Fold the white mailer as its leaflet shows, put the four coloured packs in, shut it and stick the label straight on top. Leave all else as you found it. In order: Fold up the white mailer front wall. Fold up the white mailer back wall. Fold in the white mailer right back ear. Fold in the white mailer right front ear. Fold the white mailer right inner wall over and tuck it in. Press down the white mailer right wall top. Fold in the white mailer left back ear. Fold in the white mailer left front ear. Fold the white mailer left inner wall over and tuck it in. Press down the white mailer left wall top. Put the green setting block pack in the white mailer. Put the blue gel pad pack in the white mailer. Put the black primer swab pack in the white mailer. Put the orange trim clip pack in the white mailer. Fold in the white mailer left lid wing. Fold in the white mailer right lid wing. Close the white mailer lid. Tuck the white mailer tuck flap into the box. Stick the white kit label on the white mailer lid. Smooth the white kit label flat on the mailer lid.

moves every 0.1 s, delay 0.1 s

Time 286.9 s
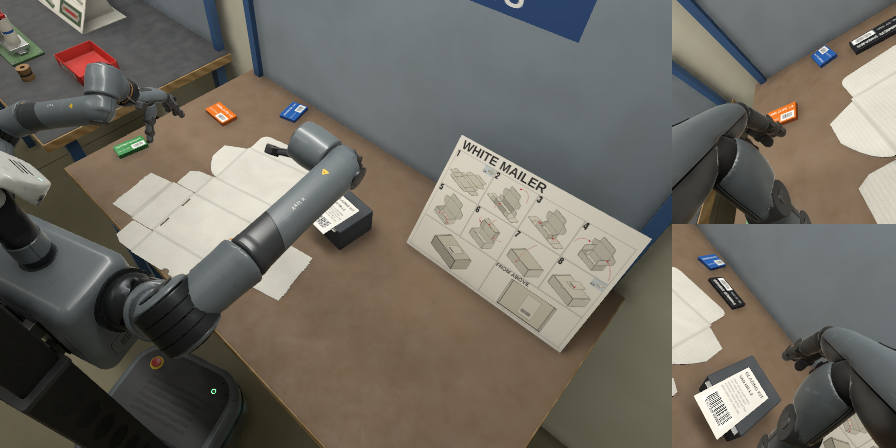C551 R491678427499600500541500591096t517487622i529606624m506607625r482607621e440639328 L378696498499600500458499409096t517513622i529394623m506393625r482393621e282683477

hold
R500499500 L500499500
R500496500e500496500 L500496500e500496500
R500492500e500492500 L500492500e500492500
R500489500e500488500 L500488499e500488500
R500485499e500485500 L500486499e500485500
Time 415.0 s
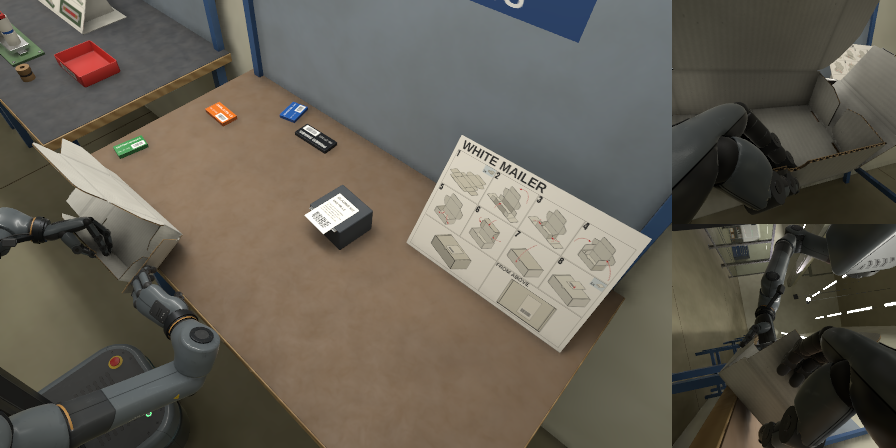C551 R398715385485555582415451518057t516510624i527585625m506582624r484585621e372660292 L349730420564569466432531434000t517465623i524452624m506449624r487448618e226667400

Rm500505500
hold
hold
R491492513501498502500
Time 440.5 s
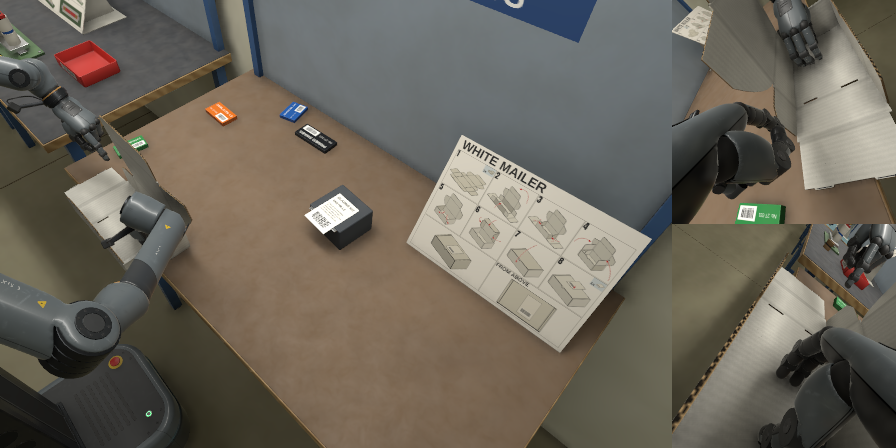C551 R372729429500600501439499579053t517510623i526578624m506581624r484581621e399658328 L324712493499600501409499542000t536423595i530390621m506460565r487463560e231621480

L523535520503498509500
L532529511
L532520495
L525514480
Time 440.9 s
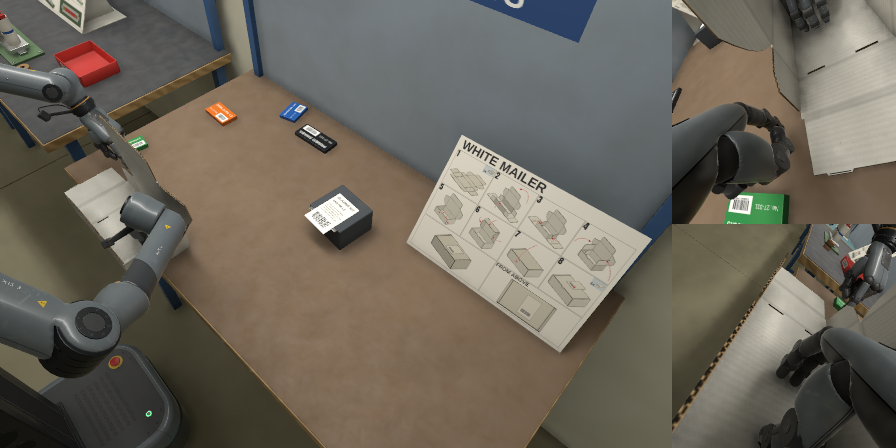C551 R372729429499600501439499579053t517510623i526578624m506580624r484581621e399658328 L334725499489599503409489540000t535423595i530390621m506460565r487463560e243634482

L507510474500501498500
L488506475499502496500
L480505475499502493500
L484506471499502489500
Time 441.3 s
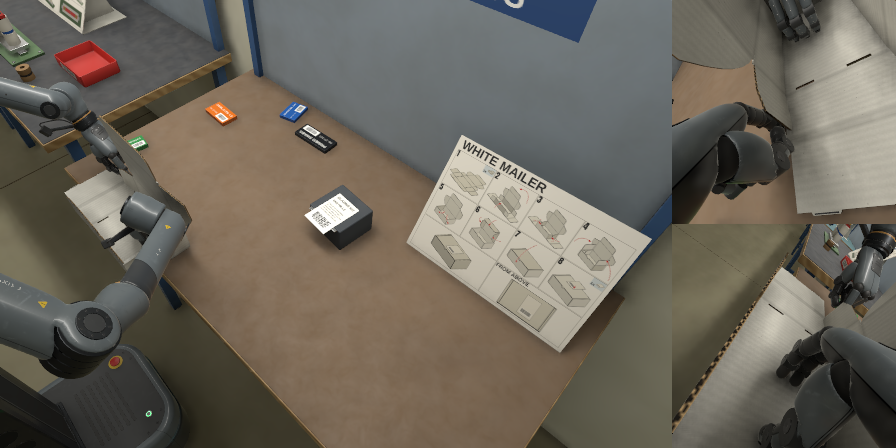C551 R372729429500600501439499579053t517510623i526578624m506581624r484581621e399658328 L334728489493600503409492541000t535423595i530390621m506460565r487463560e243638481

L493508467500500488500
L502508465500498488500
L511506465502495489500e481524475
L516503467504490492500i500499499e480542458
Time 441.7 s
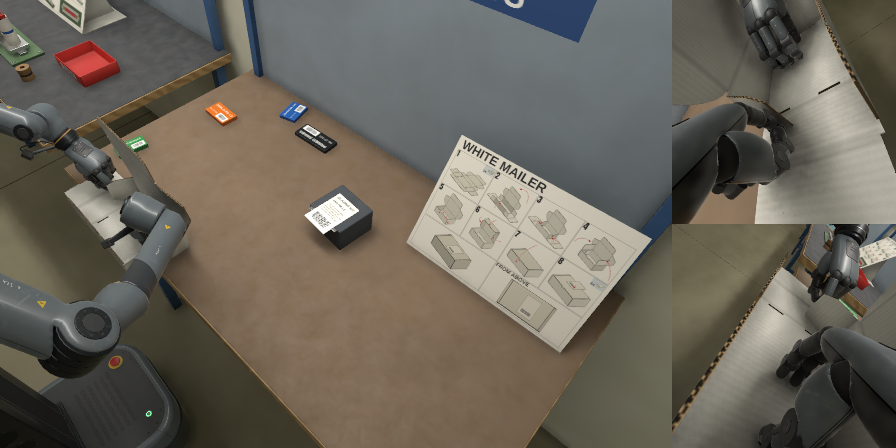C551 R372729429500600501439499579053t517510623i526578624m506580624r484581621e399658328 L332731475510599504409508540000t535423595i529391621m506460565r487463560e233638475

L522502471505486494500e485554443
L527501477506484494500e496557434
L528502486506484493500
L527503494505486493500
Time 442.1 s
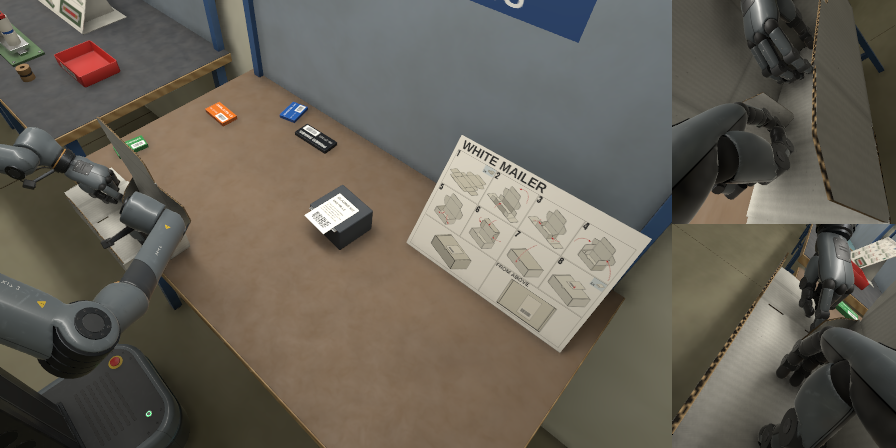C551 R372729429500600501439499579053t517510623i526578624m506580624r484581621e399658328 L341731464518597515403515521000t535423595i529392621m506460565r487463560e228658454

L522504498504490494500
L516504500503494496500
L509503502502497498500i500498499
hold
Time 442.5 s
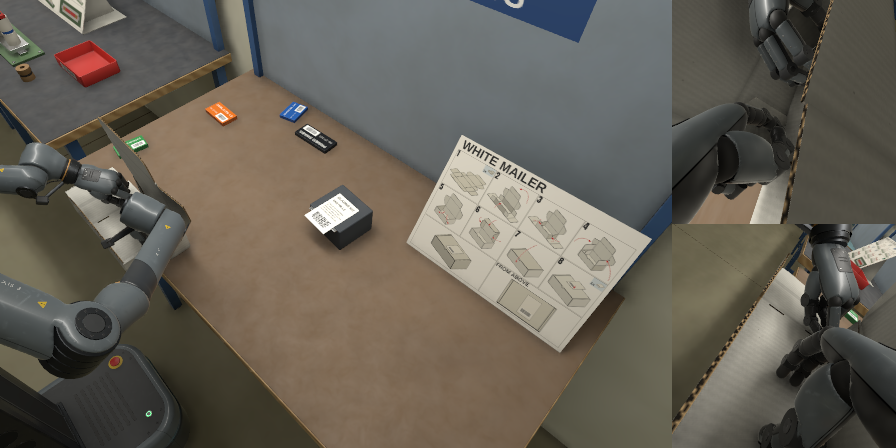C551 R372729429500600501439499579053t517510623i526579624m506580624r484581621e399658328 L349732463523595522403521509000t535423595i529393621m506460565r487463560e232670436

hold
hold
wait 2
L497501504498502502500
L488499505497505504500i500496499
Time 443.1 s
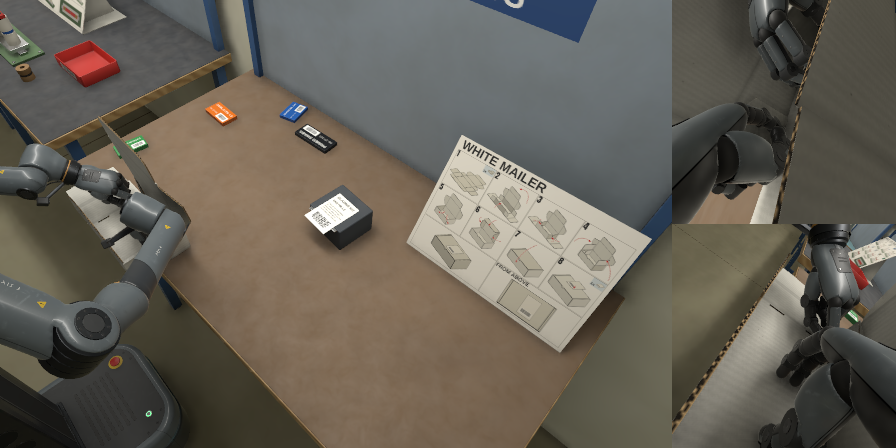C551 R372729429500600501439499579053t517510623i526579624m506580624r484581621e399658328 L349732463523595522403522510000t535423595i529392621m506460565r487463560e232671434

L478497510496509506500i500497500
L469494515495512508500i500497500
L466490526495514510500i500497499
L468486538496513511500i500501500e500431567
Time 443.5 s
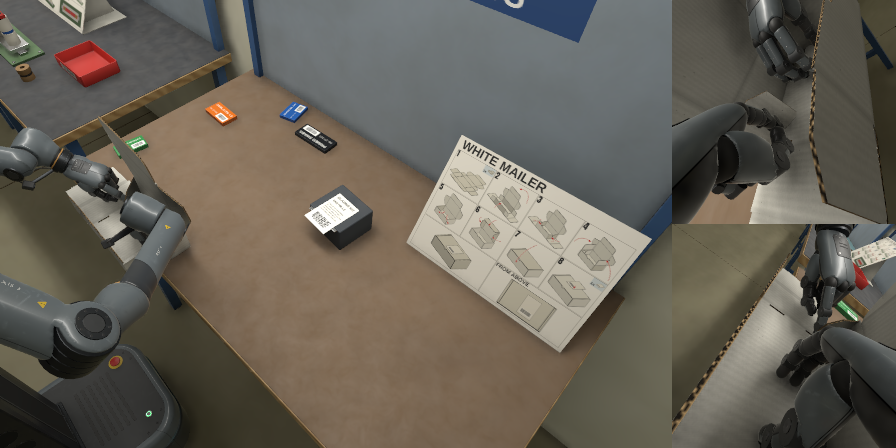C551 R372729429500600501439499579053t517510623i526579624m506580624r484581621e399658328 L338730466518597514404514523000t535423595i530387620m506460565r487463560e226659451

L478488534497509508500i500503501
L491494516498504504500
hold
L501500501
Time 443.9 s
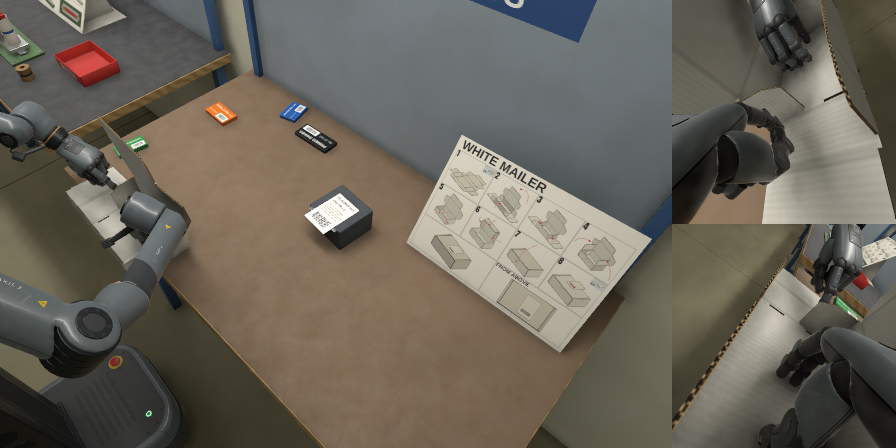C551 R372729429500600501439499579053t517510623i526578624m506580624r484581621e399658328 L330726475511599509406507534000t535423595i530390621m506460565r487463560e226638470

hold
hold
L479498500499499501500
L456494499499498502500
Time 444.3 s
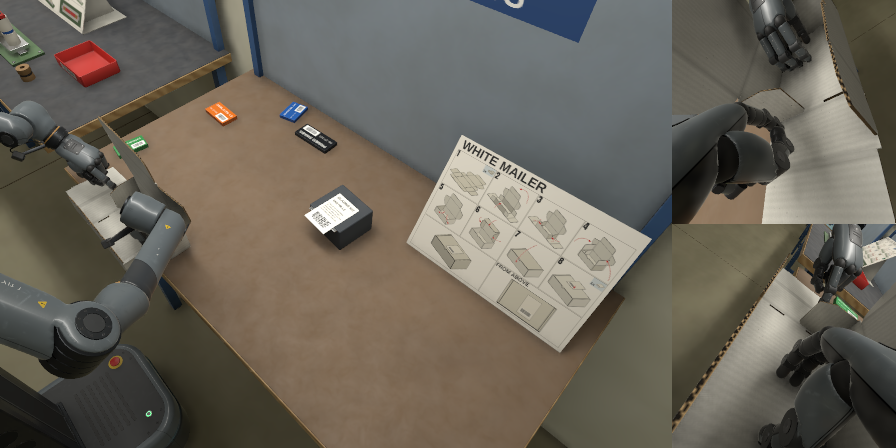C551 R372729429500600501439499579053t517510623i526578624m506580624r484581621e399658328 L330725476510599509406507534000t535423595i530390621m506460565r487463560e227638471

L446494496498498502500
L448495492498498501500
L453498483499497501500
L461501472499497501500
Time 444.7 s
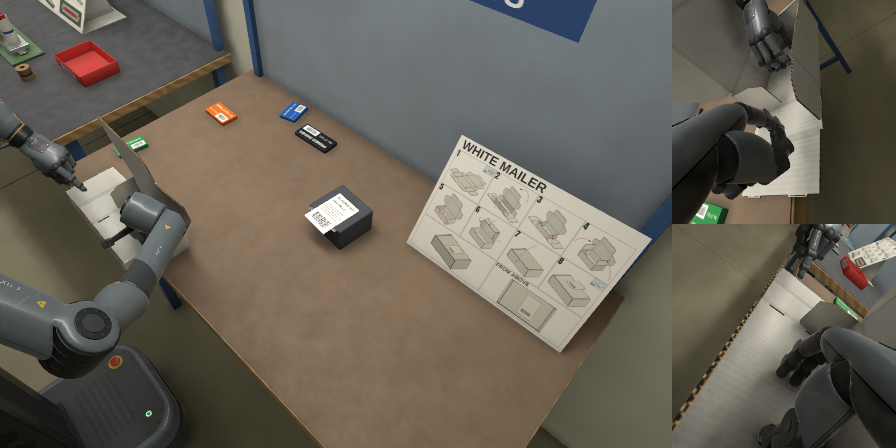C551 R372729429500600501439499579053t517510623i526578624m506580624r484581621e399658328 L307723472508599508405505531000t535423595i530390621m506460565r487463560e218619469

L481503465
L502502466499499500500
L520500479499501501500
L528499493499503502500
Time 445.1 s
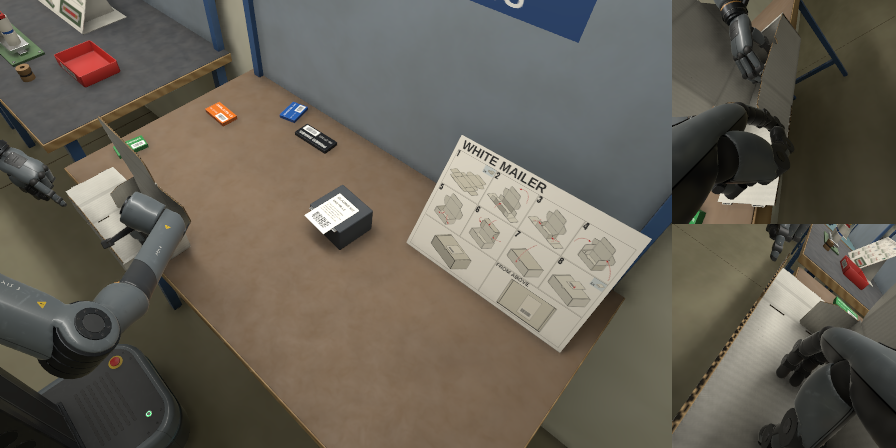C551 R372729429500600501439499579053t516510623i526579624m506580624r484581621e399658328 L301723459507599507404505528000t535423595i530390621m506460565r487463560e208619458

L530498510498505503500e520512522
L529498522497507504500e527502533
L531497523496507505500e533503535
L535496517494507507500e533513528
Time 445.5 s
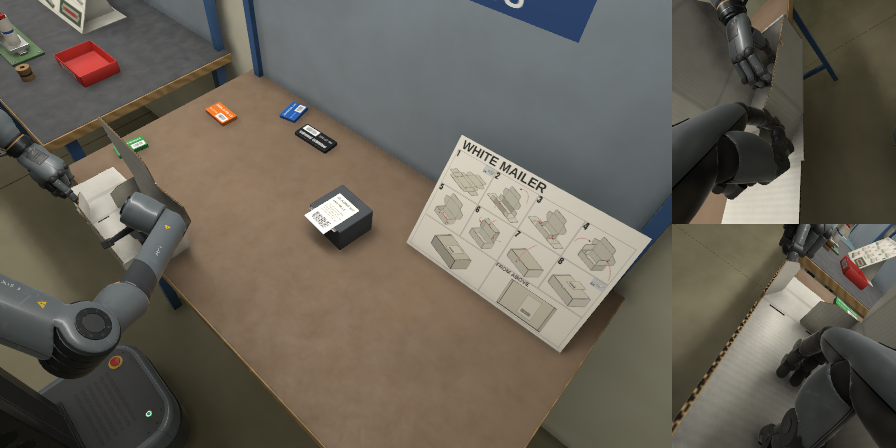C551 R372729429500600501439499579053t516510623i526579624m506580624r484581621e399658328 L313722463503600504407502536000t535423595i529390621m506460565r487463560e215626465

L538495506493508511500i500499499e536525522
L538494497493508514500e539530518
L532493490494505516500e540527515
L526492487495503518500i500498499
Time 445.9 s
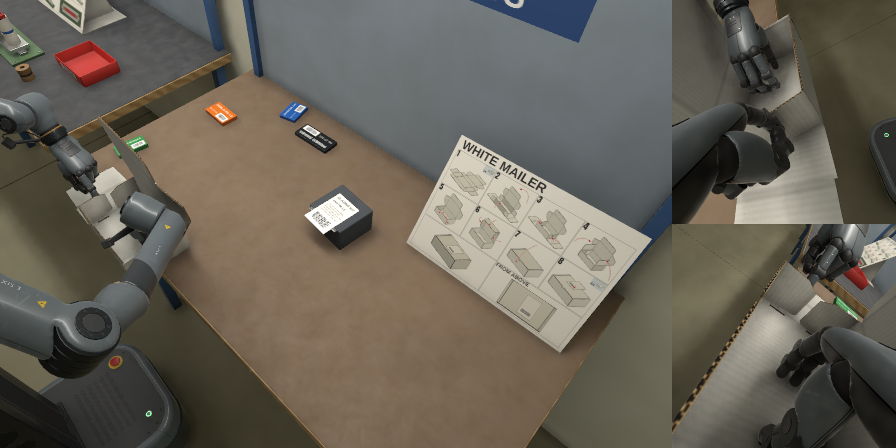C551 R372729429500600501439499579053t516510623i526579624m506580624r484581621e399658328 L327720463486599495412490547000t535423595i529391621m506460565r487463560e230635475

L520493484496501519500
L517493482497501519500
L512494480498500519500
L509495479499499519500
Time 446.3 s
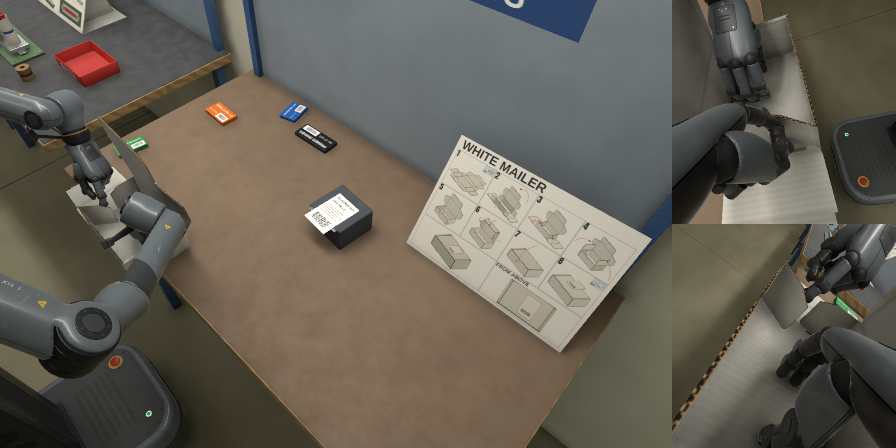C551 R372729429500600501439499579053t516510623i526579624m506580624r484581621e399658328 L333716456460591490419469550000t535423595i529391621m506460565r487463560e247643480

L505496481500498517500
L503496484501498515500
L501498491501498509500i500499500
L501500498500499503500
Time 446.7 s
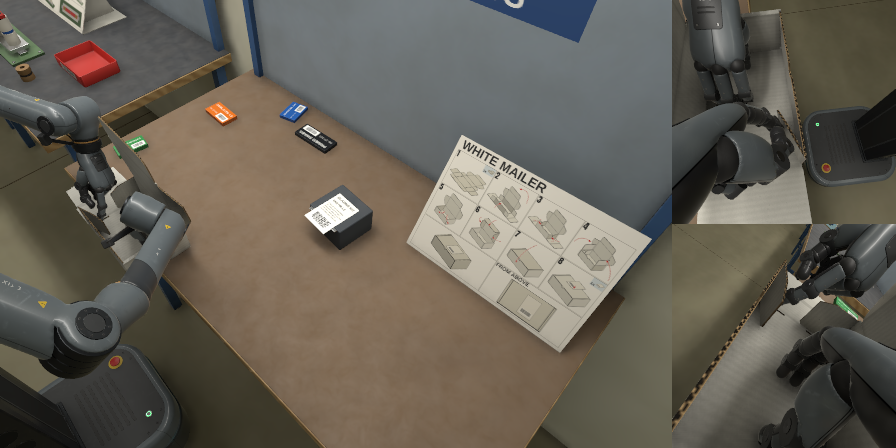C551 R372729429500600501439499579053t516510623i526579624m506580624r484581621e399658328 L334714449441580489427452548000t535423595i529390620m506460565r487463560e260647481

L501501501i500499500
hold
hold
hold
hold
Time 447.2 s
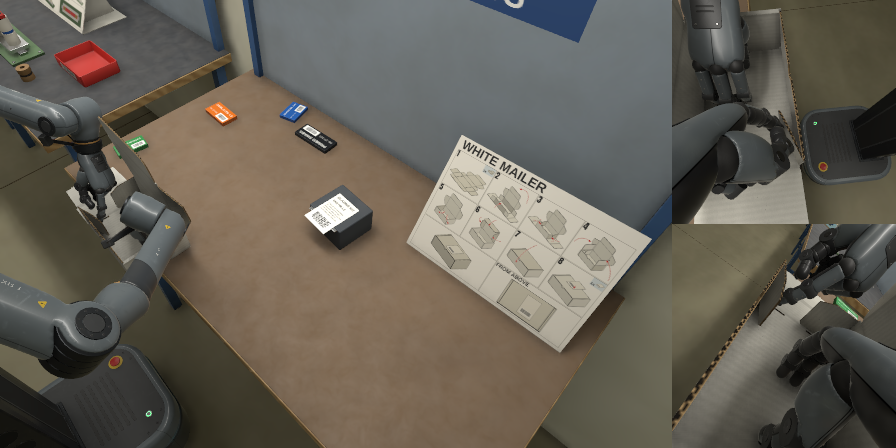C551 R372729429500600501439499579053t516510623i526579624m506580624r484581621e399658328 L334714448439578489427450547000t535423595i530389620m506460565r487463560e261648481

L501501502500500499500
L500502506500501495500
L499503512500502490500
L498505518500502485500i500501500
L497506521500502482500
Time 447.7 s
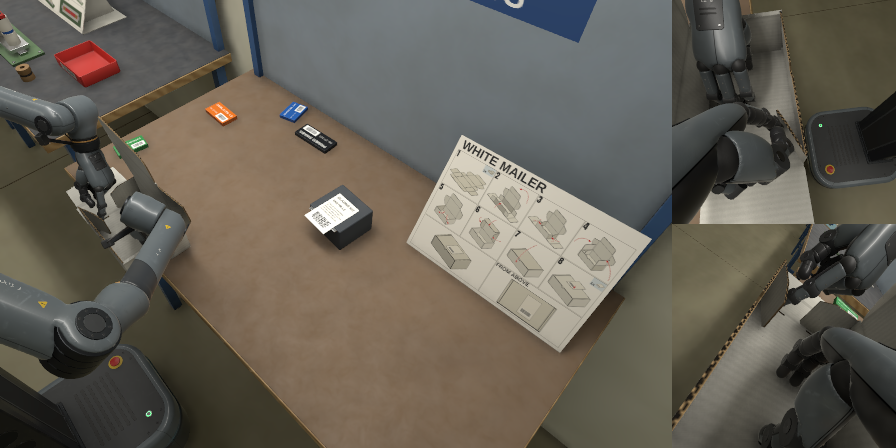C551 R372729429499600501439499579053t516510623i526579624m506580624r484581621e399658328 L334715450445583490424456548000t535423595i530389620m506460565r487463560e257646481

L494506521501502481500i500501501
L491506520502502481500
L487507520503502481500
L483507519503503482500
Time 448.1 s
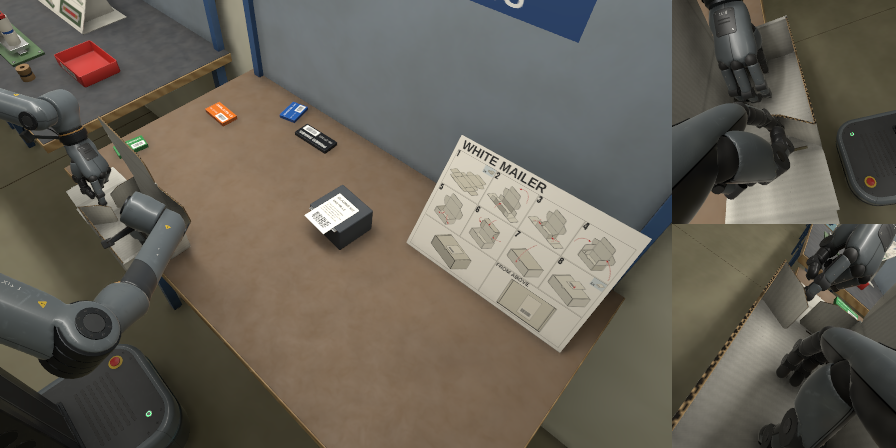C551 R372729429500600501439499579053t516510623i526579624m506580624r484581621e399658328 L332717458470595493416477550000t535423595i530390621m506460565r487463560e243641479

L480506517503503482500i500500499
L477506517503502483500
L466504514499501486500
L454502511494501490500
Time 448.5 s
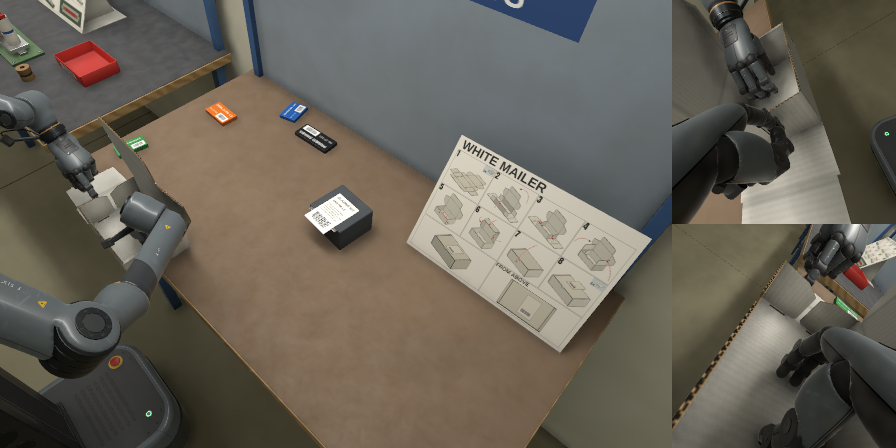C551 R372729429500600501439499579053t516510623i526579624m506580624r484581621e399658328 L324720466496600498415498552000t535423595i529391621m506460565r487463560e228631475

L447501509492501492500
L445501507491501493500
L445500505490501493500
L449499505490502493500
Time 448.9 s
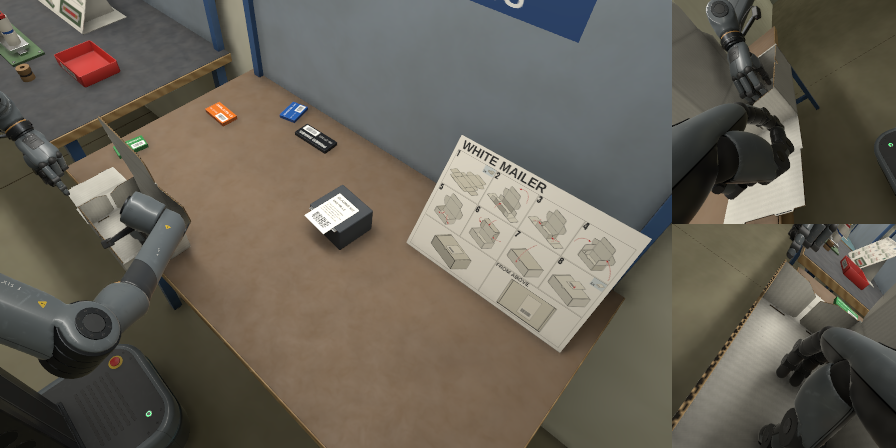C551 R372729429500600501439499579053t516510623i526579624m506580624r484581621e399658328 L303720468510599488416515553000t535423595i530390620m506460565r487463560e218616471

L468500503493501496500
L489501501496501499500
hold
L503500501
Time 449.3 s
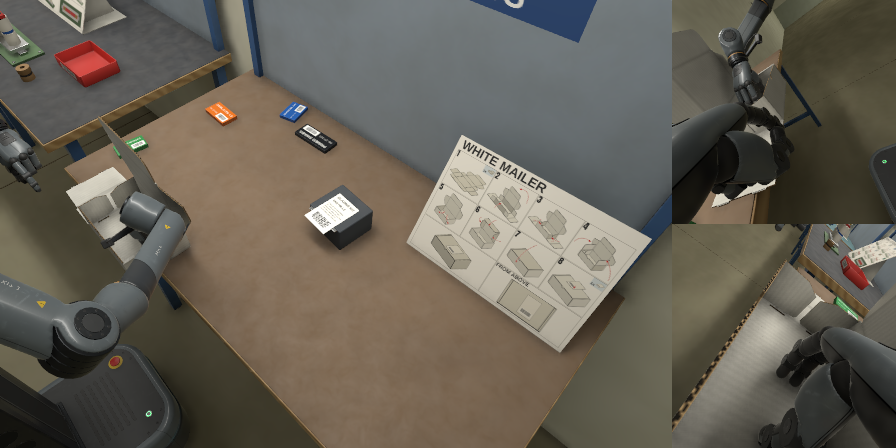C551 R372729429500600501439499579053t516510623i526579624m506580624r484581621e399658328 L288719469517596479419526552000t535423595i530390620m506460565r487463560e213613466

hold
hold
hold
L501500501
hold
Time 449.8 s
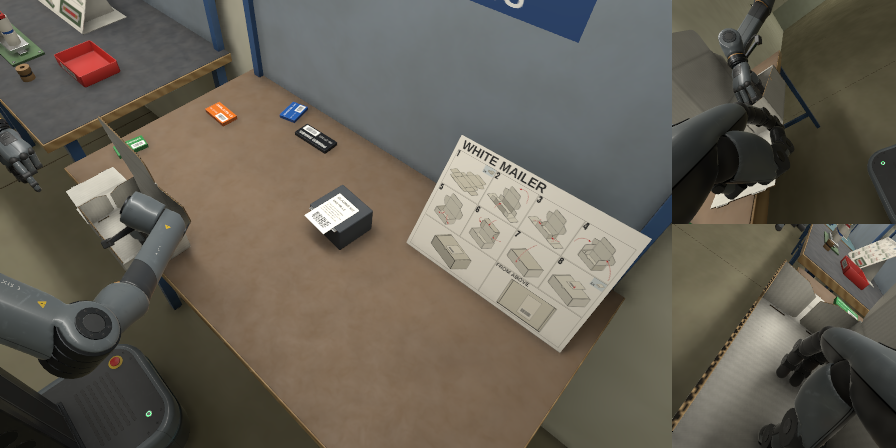C551 R372729429500600501439499579053t516510623i526579624m506580624r484581621e399658328 L289719469517596479419526552000t535423595i530390620m506460565r487463560e214614466

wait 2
Lt500502502i500500501
Lt499516516i500501502m500502512r500502505
Lt494543528i500503502m500489540r501501527
Lt488568526i500504502m500458555r499478554
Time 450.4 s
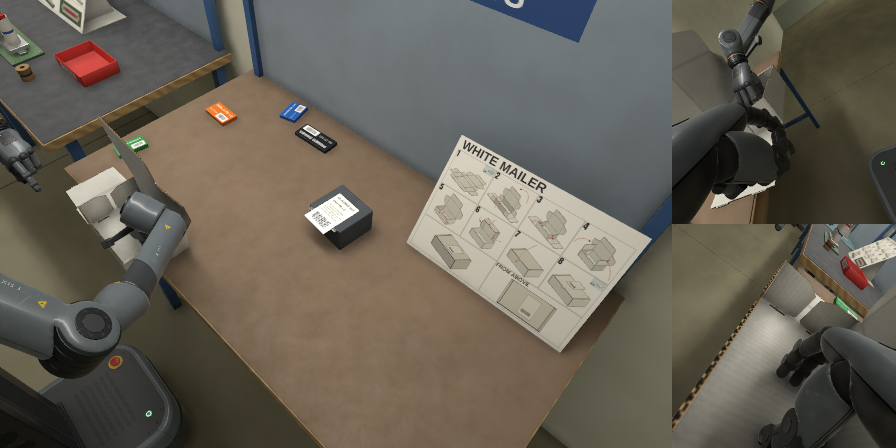C551 R372729429500600501439499579053t516510623i526579624m506580624r484581621e399658328 L289719469517596478419526552000t535427600i530390621m506461568r487463561e214614466

Lt485567512m500435542r496443553
Lt487549499m500446518r495432530
Lt493526496m500472502r496459507
Lm500490499r498482498
